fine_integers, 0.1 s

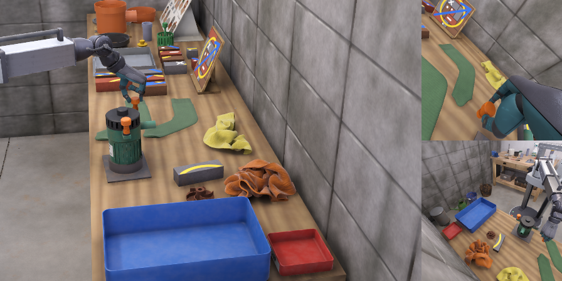R 672 478 176, -1 -1 -100, 94 33 -1, 7, tips 15 27 121, 16 66 123, 7 32 71, -8 28 65, -17 31 57. Base. Camera 982 -1387 990, -2 89 -46, 100 3 1
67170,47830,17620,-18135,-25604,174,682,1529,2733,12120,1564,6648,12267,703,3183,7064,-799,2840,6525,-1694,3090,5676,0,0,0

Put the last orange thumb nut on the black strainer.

67201,47823,19518,-16059,-26964,43,0,1716,4538,11539,1818,4930,11793,697,3232,6996,-807,2848,6340,-1632,3056,5776,-1,-6,0
